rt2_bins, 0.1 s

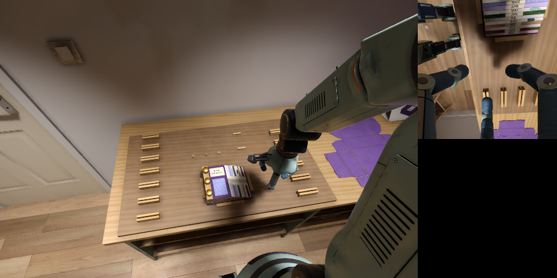R 314 -56 180, 0 0 -100, 83 -56 0, 60, tips 0 -38 146, 33 18 146, -33 19 147. Base. Head -9 52. Camera 43 199 765, 61 -9 -78, -15 -99 0

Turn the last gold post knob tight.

0 123 119 129 128 128 128 147 128 128 128 128 128 128 128 128 128 128 128 128 128 128
